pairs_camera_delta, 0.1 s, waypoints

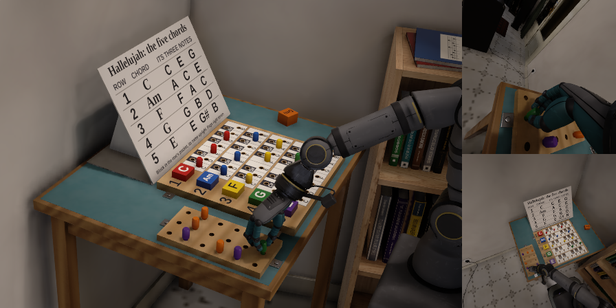R 67 182 1386, -7 85 52, -89 18 -42, 9, tips 13 30 104, 20 52 105, 5 51 105. Base. Camera 918, 7 -85 -52

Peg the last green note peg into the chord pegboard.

position x=-6 y=-60 z=+15 rotation rx=-0.3 ry=+4.7 rz=+3.0 grip=-9 thumb thumb_x=+1 thumb_y=+9 thumb_z=-3 index index_x=-1 index_y=-6 index_z=-2 middle middle_x=+1 middle_y=-5 middle_z=-2 | base forward=+0 left=+0 turn_left=+0.0
